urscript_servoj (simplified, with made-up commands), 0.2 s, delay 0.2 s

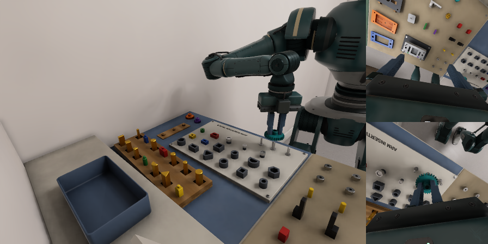R joints 58 56 -64 131 -105 100 41, 338 -206 85, 2 0 -100, -48 88 -1, 19. L joints 107 22 -90 74 -76 100 -126, 523 98 271, 0 0 -100, 0 -100 0, 110. Torso joints 412. Base. Camera 959 -111 420, -72 -53 -44, -56 83 -8
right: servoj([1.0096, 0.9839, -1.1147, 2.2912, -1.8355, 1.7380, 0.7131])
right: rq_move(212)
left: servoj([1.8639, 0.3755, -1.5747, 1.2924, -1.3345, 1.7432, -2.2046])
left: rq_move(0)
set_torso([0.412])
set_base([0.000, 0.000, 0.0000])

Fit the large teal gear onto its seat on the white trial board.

right: servoj([0.9776, 0.9856, -1.1371, 2.2905, -1.8729, 1.7093, 0.6944])
right: rq_move(231)
set_base([0.000, 0.000, -0.0001])
